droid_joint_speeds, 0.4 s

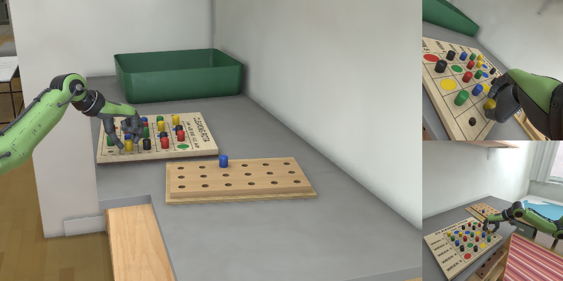R joints 6 13 115 -72 17, 538 -245 853, 22 -5 -98, 95 -21 22, 24, tips 14 26 124, 24 66 125, 6 65 125, -11 43 56. Torso joints 680. Base. Camera -211 -1211 1299, 70 63 -35, 66 -75 -1

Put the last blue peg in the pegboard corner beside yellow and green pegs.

[0.22, 0.26, -0.06, -0.24, 0.34, 0.68, 0.000, 0.000, 0.000, 0.000, 0.004, 0.000, 0.000, 0.006, 0.000, 0.003, -0.004, 0.018, 0.000, 0.000, 0.000, 0.000]
